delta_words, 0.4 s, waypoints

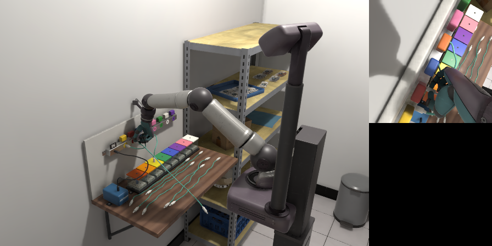R -248 786 1499, -57 70 -43, 42 70 58, 0, tips 15 36 106, 18 56 109, 6 46 62, -10 44 55, -22 42 51. Base. Camera 1854, 0 41 91, 100 0 0

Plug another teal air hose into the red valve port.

R left 4 up 2 away 4 tipaway 2 cw 7 tipleft 2t505521486i505479484m500500500r500500500l500500500 B500500500
